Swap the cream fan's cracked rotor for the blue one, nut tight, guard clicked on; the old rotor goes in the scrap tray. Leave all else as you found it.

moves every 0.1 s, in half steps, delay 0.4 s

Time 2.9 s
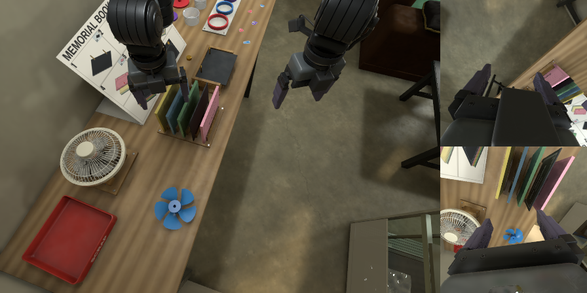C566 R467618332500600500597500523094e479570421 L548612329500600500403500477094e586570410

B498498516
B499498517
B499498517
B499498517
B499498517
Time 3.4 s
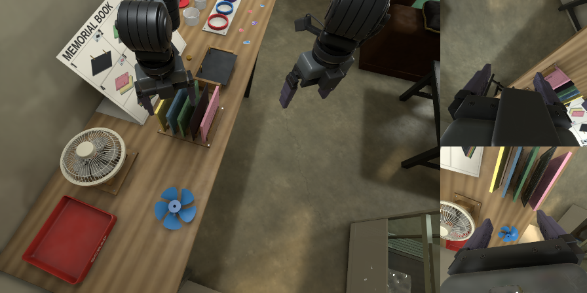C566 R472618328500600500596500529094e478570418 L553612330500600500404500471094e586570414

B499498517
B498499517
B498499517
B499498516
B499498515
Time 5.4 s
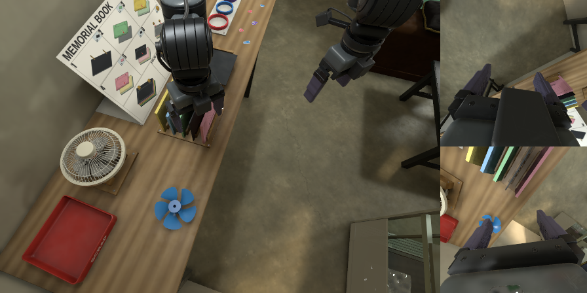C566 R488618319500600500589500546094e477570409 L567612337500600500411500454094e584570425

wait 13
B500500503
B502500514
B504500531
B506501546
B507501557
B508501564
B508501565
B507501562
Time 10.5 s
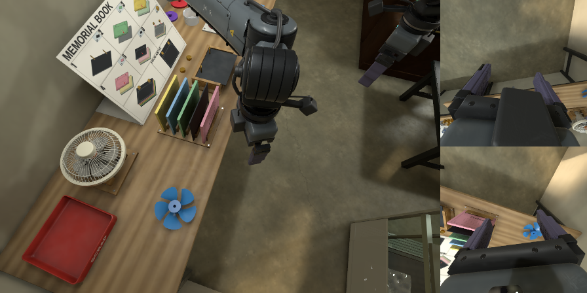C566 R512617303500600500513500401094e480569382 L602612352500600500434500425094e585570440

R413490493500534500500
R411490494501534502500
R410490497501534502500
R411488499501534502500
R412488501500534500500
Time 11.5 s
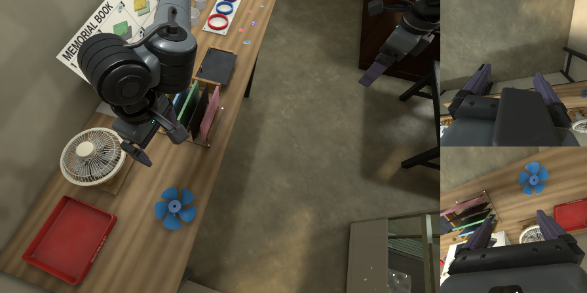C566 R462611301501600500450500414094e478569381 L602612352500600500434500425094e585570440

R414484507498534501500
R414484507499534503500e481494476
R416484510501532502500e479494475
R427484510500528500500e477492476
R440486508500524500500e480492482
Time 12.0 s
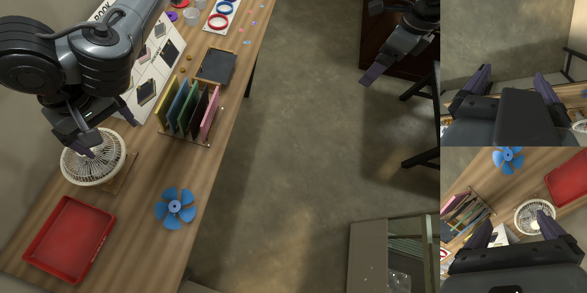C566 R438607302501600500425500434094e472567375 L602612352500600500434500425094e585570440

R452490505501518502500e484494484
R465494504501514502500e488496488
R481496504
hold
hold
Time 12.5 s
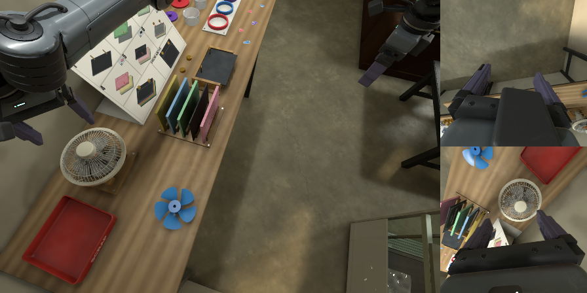C566 R418603305500600500409500457094e467565369 L602612352500600500434500425094e585570440

hold
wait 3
R500504500 L500504500
R500516500e500514500 L500516500e500514500
R500532500e500532500 L500530500e500532500
R500544500e502542499 L500544500e500542500
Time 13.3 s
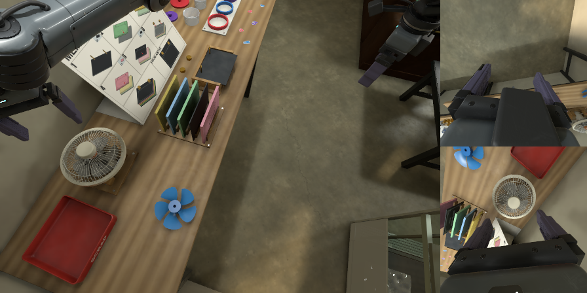C566 R414602305500600500408500461094e466565369 L602612352500600500434500425094e585570440

R500550500e505544497 L500552500e501542502
R500548500e505542497 L500548500e501540502
R500540500e500540500 L500538500e500540500
R500538500e498540501 L500538500e500540500
R500538500e500540500 L500538500e500540500
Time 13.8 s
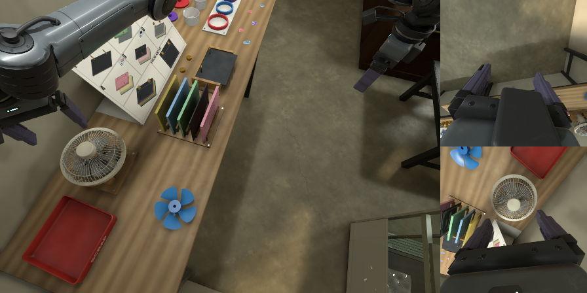C566 R414610305500600500408500461094e467574368 L602620352500600500434500425094e585578440

R500536500e500540500 L500538500e500540500
R500528500e492538502 L500528500e499540498
R500514500e490522503 L500514500e499526498
hold
hold
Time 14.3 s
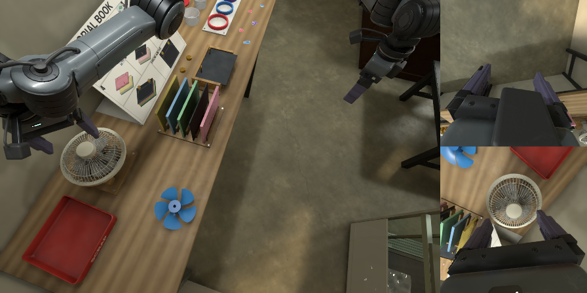C566 R414622305500600500408500461094e467585368 L602631352500600500434500425094e586589440

hold
hold
R500510500500500500466
R500520500
R500532500 L500500500
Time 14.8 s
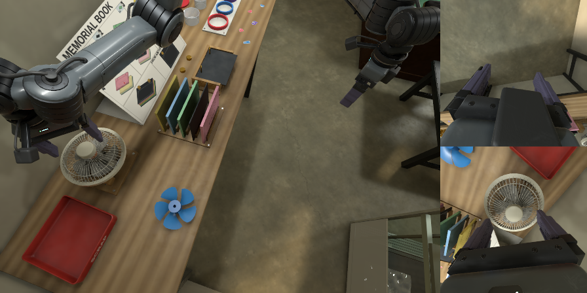C566 R414624305500600500408500461094e466588368 L602634352500600500434500425094e585592440

R498538501
R498532501
R500522500
R499512498
hold
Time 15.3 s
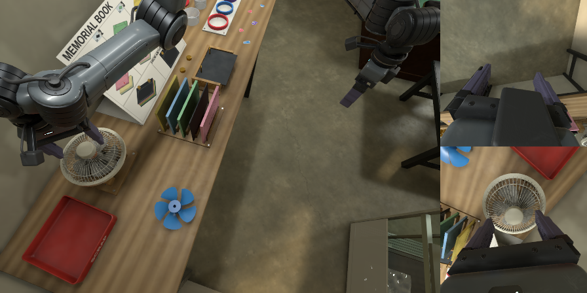C566 R414630305500600500408500461073e470589366 L602634352500600500434500425094e585592440

R498500501
hold
hold
hold
R500500500500500500460
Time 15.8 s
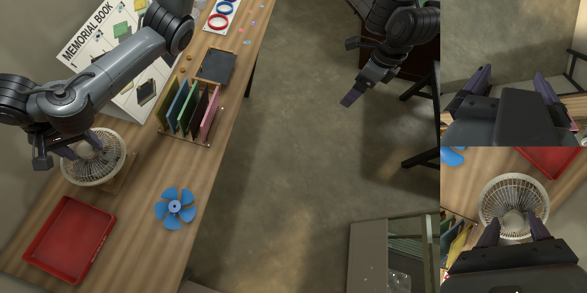C566 R414634305500600500408500461060e472590365 L602634352500600500434500425094e585592440

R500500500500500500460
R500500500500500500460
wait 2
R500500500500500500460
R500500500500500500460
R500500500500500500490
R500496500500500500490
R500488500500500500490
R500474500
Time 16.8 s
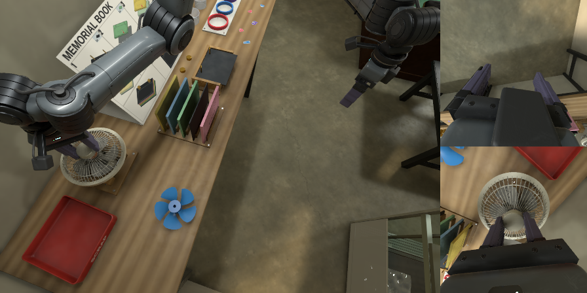C566 R414634305500600500408500462042e472590365 L602634352500600500434500425094e585592440

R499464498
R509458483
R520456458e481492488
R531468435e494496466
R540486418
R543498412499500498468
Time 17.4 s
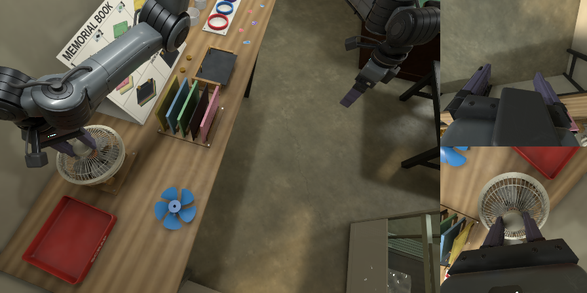C566 R414628305500600500408500462043e467588367 L602634352500600500434500425094e585592440

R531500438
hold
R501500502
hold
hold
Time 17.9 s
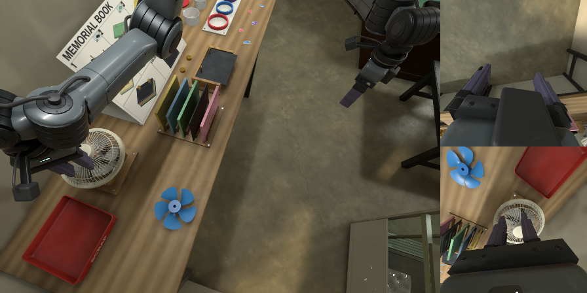C566 R423622285500600500408500461032e466586355 L602634352500600500434500425094e585592440

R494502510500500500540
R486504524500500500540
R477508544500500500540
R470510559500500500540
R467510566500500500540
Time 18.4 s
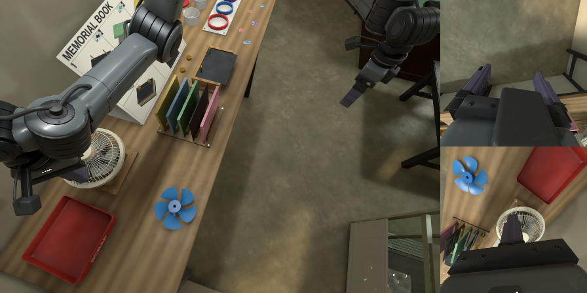C566 R424622284500600500408500462000e466587355 L602634352500600500434500425094e585592440

R467512561500500500535
R474510546
R485506530
R492502514501500502500
hold
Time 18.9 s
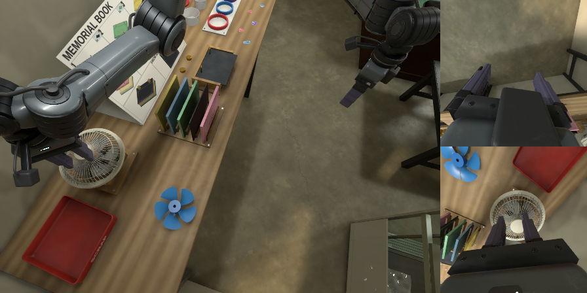C566 R417625299501600500408500462051e468589364 L602634352500600500434500425094e585592440

hold
hold
hold
hold
hold
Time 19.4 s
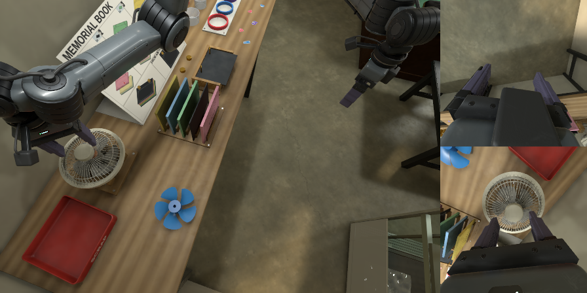C566 R413626304500600500408500461064e469589366 L602634352500600500434500425094e585592440

R501506497503500501500
R501512497504500500500
R500522496507500500500
R501532495507500500500
R502530496504500500500
R500522500
R498510501
hold
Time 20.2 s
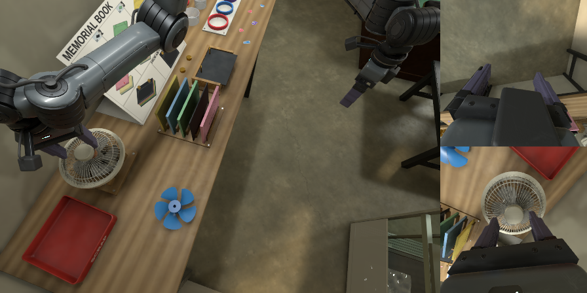C566 R413630304500600505408502462064e468589364 L602634352500600500434500425094e585592440

hold
R500500500500500500460
R500500500500500500460
R500500500500500500460
hold
R500500500500500500460
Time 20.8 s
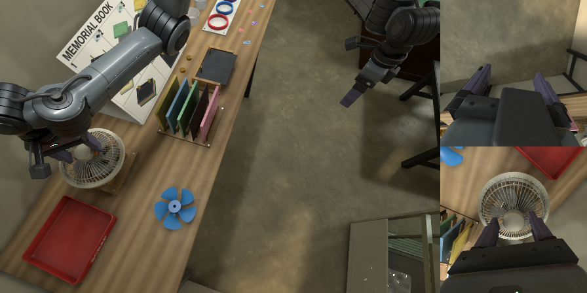C566 R414634303500600506408502462064e470589363 L602634352500600500434500425094e585592440

R503502501500500500460
R503502501500500500490
R503502501500500500490
R503502501500500500490
hold
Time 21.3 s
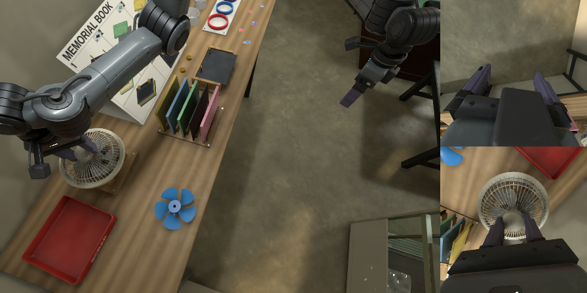C566 R413634303500600506408502462042e469589363 L602634352500600500434500425094e585592440

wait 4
R503492501
R502480499
R504458495496500500500
R507444484491500501500
R520458456493500500500
R537474425495500499500
R546488408
R547496407
R547498407
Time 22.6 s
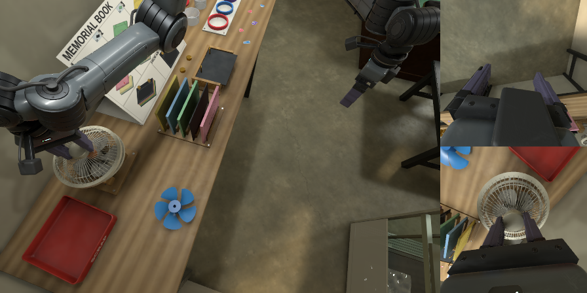C566 R415625301500600501408500462042e467588363 L602634352500600500434500425094e585592440

R547500407
R549500406
R549500406
R547508407
R545520411
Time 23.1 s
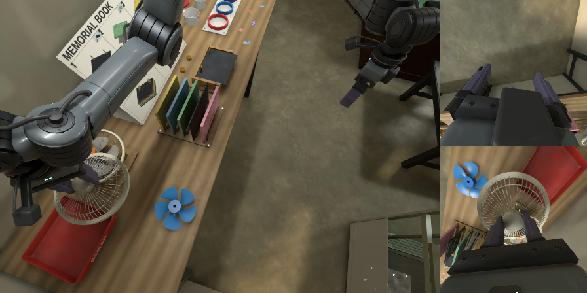C566 R427623275500600500408500462042e468585346 L602634352500600500434500425094e585592440

R540544423
R532566437
R522588459
R512598477
R505598492
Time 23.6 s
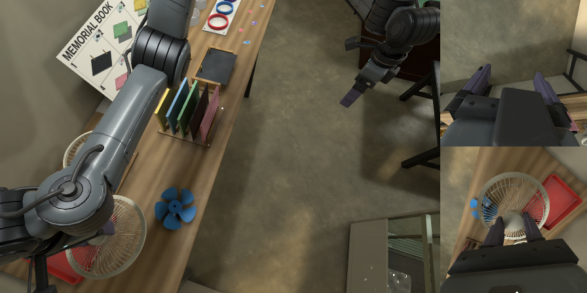C566 R440626250500600500408500462042e477578324 L602634352500600500434500425094e585592440

R502590499
R501570502
R500548500
R500530500
R501518502
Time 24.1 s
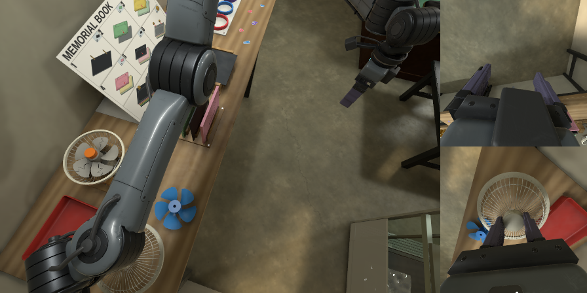C566 R444653241500600500408500462042e486572313 L602634352500600500434500425094e585592440

R501508502
hold
hold
R500502500502500499512
hold
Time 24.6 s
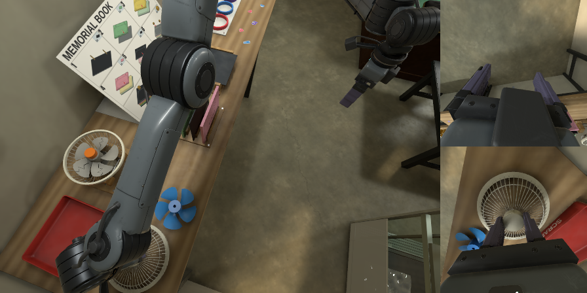C566 R444661241500600500408500462042e485570311 L602634352500600500434500425094e585592440

hold
hold
hold
hold
hold
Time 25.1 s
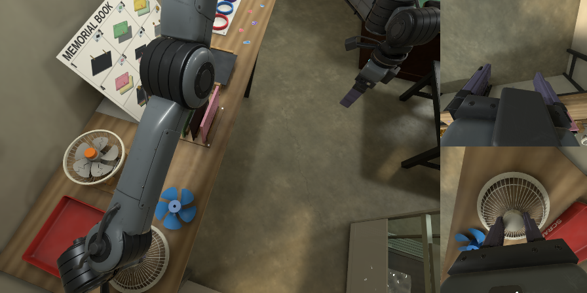C566 R444661241499600500408499462042e484570311 L602634352500600500434500425094e585592440

hold
R501496502 L500496500
R500482500e501488506 L500482500e500482500
R500466500e500468504 L500466500e500464500
R497458499e501458502 L499458498e500456500
R500462500e500458500 L500462500e500460500
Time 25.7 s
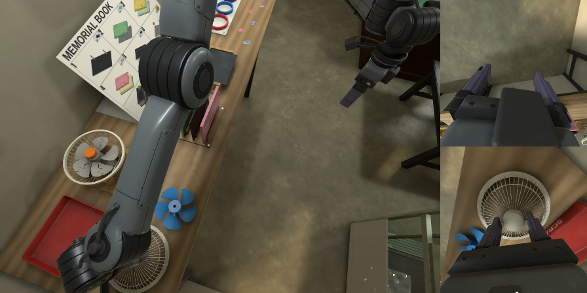C566 R444661241500600500408500462054e484570311 L602634352500600500434500425094e585592440

R501472502e499468498 L501472502e500468500
Re500484500
hold
hold
hold
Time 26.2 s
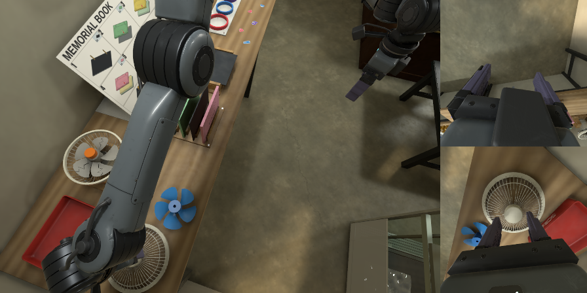C566 R444652241500600500408500462054e484560311 L602625352500600500434500425094e585582440

hold
R500488500500504500500
R498476501500510500500
R498462504500516500500
R496452509500522500500
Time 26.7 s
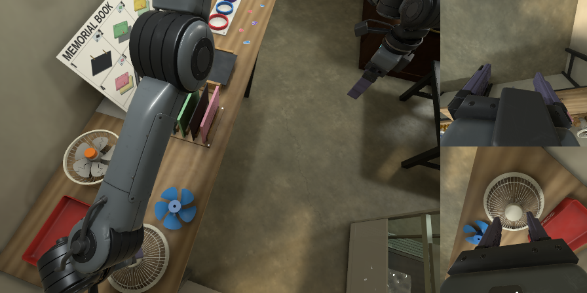C566 R444651241500600500408500462054e484560311 L602624352500600500434500425094e585582440

R492446518500526500500
R487446529500530500500
R481454539502532499500
R477466548502534499500
R472476558502534499500
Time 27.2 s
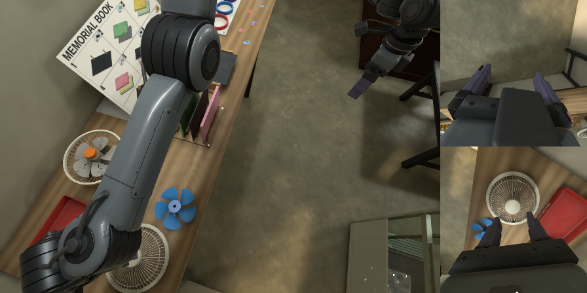C566 R443640244500600499402500478054e487564315 L602624352500600500434500425094e585582440

R466486569502532499500
R461496576502532499500
R459500580503534501500
R460502582503534501500e469526569
R459500580500532500500e476526574
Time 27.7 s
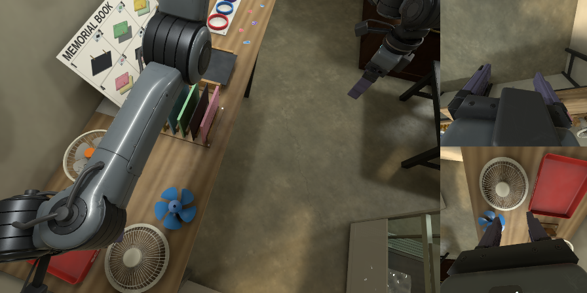C566 R437631258500600499400500509054e482570326 L602624352500600500434500425094e585582440

R460502582500532500500e480520568
R459500580502532499500e485516562
R459500580502532499500e491512559
R462502581500532500500
R463508575500532500500
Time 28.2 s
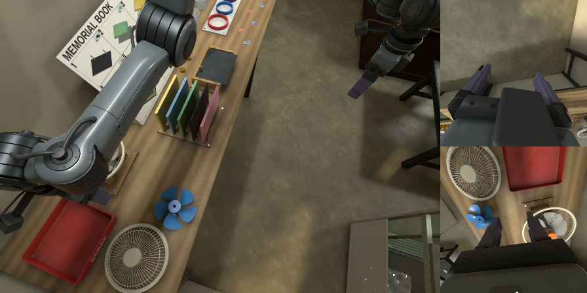C566 R426631281500600499409500541054e475577345 L602624352500600500434500425094e585582440

R467514566500532500500e506508529
R477528544500528500500e519508505
R488540523502524499500e526504480
R496536509503518501500
R499526503501512502500
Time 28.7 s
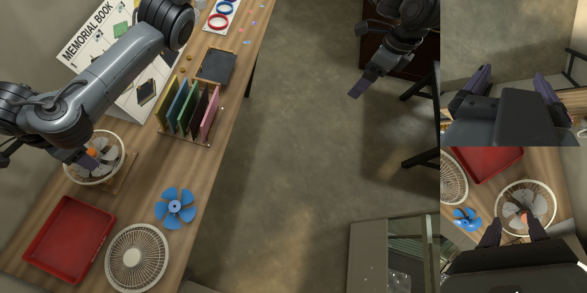C566 R415632302500600499426501567054e474580357 L602624352500600500434500425094e585582440

R500514500
hold
hold
hold
hold
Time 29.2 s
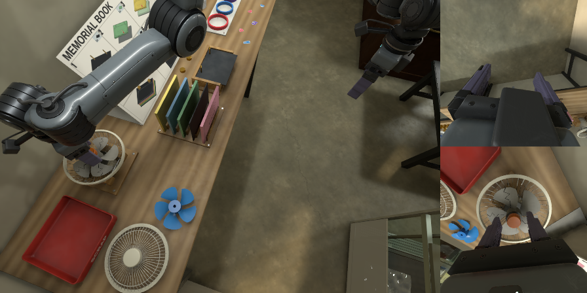C566 R414640305500600500437500577054e480581352 L602624352500600500434500425094e585582440

hold
hold
R500500500500500500460
R500500500500500500460
R500500500500500500460
hold
R500500500500500500460
R500500500500500500470
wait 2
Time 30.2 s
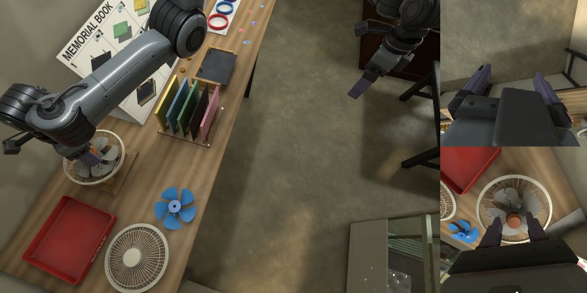C566 R414640305500600500436500577037e480581352 L602624352500600500434500425094e585582440

R502500499500476500500
R502500499500432500500
R502500499500402500500
R500500500500394500500
R501500502500392500500
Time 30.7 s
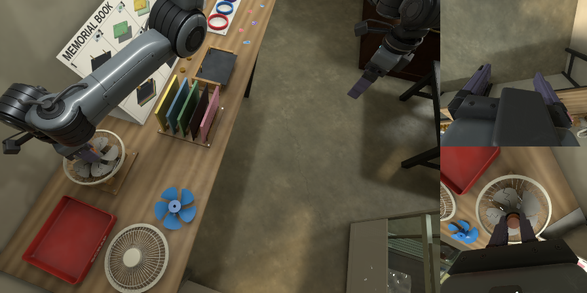C566 R414640305500600500431500573027e480581353 L602624352500600500434500425094e585582440

R501500502500394500500
R501500502500396500500
R501500502500396500500
R501500502500396500500
R498500501500396500500
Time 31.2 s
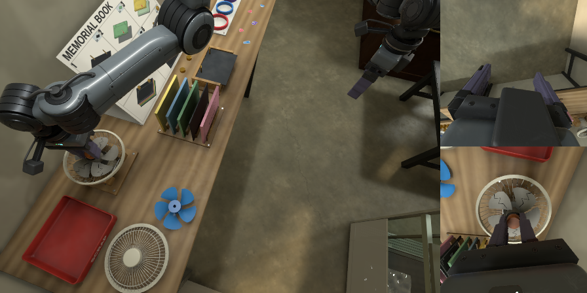C566 R414640305500600500402500482027e484582357 L602624352500600500434500425094e585582440

R498500501500394500500
R498500501500394500500
R498500501500396500500
R498500501500396500500
R498500501500396500500
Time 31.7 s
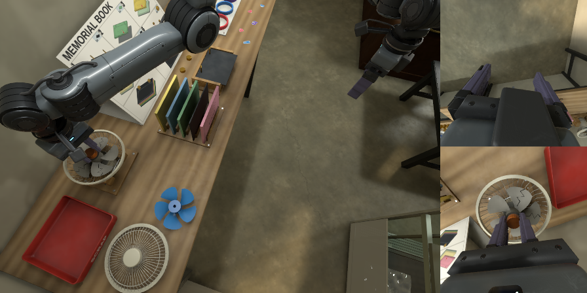C566 R414640305500600500464500407027e486583359 L602624352500600500434500425094e585582440

R500500500500396500500
R500500500500396500500
R500500500500396500500
R500500500500396500500
R500500500500396500500
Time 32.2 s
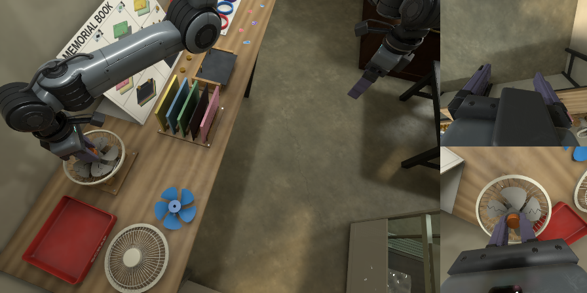C566 R414640305500600500560500420027e487583358 L602624352500600500434500425094e585582440

R500500500500396500500
R500500500500394500500e478494487
R500500500500394500500
R500500500500396500500
R500500500500396500500
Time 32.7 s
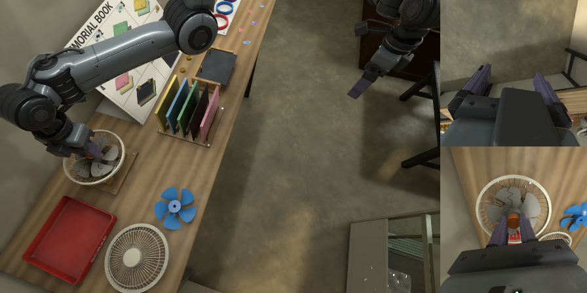C566 R414640306500600500600500509027e484582356 L602624352500600500434500425094e585582440

R500500500500396500500
R502500499500396500500e492496498
R502500499500396500500e503500501
R502500499500396500500e502500499
R501500502500396500500e503500498
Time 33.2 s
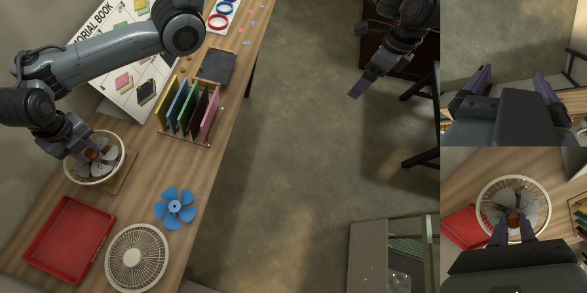C566 R414640305500600500544500590027e478580353 L602624352500600500434500425094e585582440

R501500502500394500500e503500498
R501500502500394500500e499500498
R501500502500396500500e496498498
R501500502500396500500e494496497
R501500502500406500500
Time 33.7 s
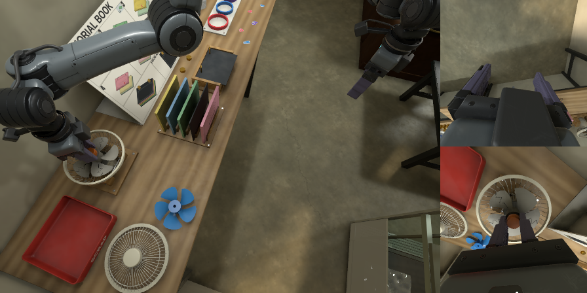C566 R414640305500600500446500584027e478580353 L602624352500600500434500425094e585582440

R501500502500426500500e494496497
R501500502500452500500
R501500502500480500500
R501500502500496500500 L500500500
hold
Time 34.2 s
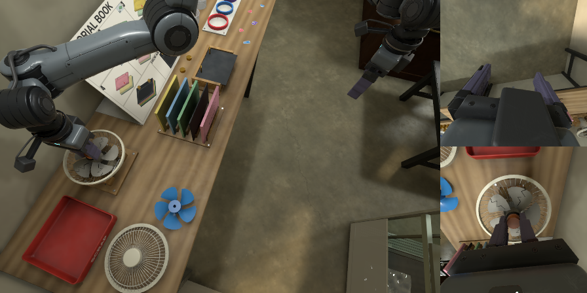C566 R414640305500600500400500510027e476579353 L602624352500600500434500425094e585582440

hold
R501500502500500500510
hold
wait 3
R500500500500502500500
R497500499500526500500
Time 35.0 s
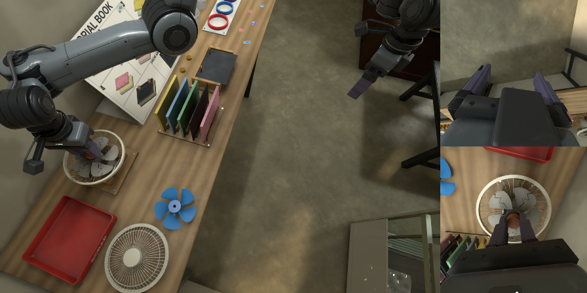C566 R414640305500600500400500500027e475579353 L602624352500600500434500425094e585582440

R500500500500566500500
R500500500500592500500
R502500499500602500500
R500500500500602500500
R500500500500600500500
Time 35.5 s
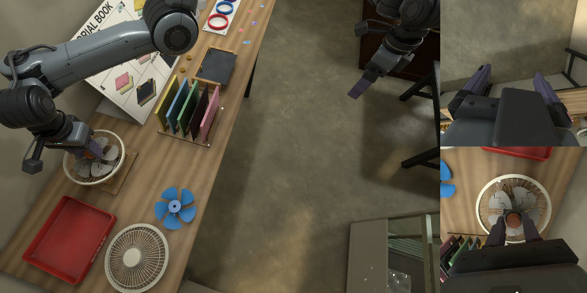C566 R414640305500600500401500516037e477580353 L602624352500600500434500425094e585582440

R500500500501602502500
R500498500501602502500
R501500502500600500500
R500500500500600500500
R500500500500602500500
